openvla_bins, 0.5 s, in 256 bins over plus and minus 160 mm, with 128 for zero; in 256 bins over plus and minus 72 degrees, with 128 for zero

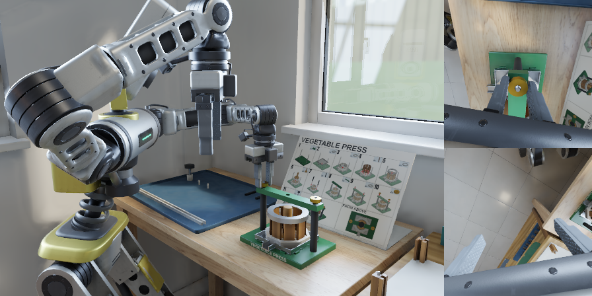R -19 -14 652, 2 97 22, 11 -22 97, 110. L 128 106 1134, 1 97 23, 86 -12 49, 29. Base. Camera 535, -2 -97 -22

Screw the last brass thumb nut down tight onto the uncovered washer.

128 128 128 128 128 128 255 128 128 128 128 128 128 148 128 128 128
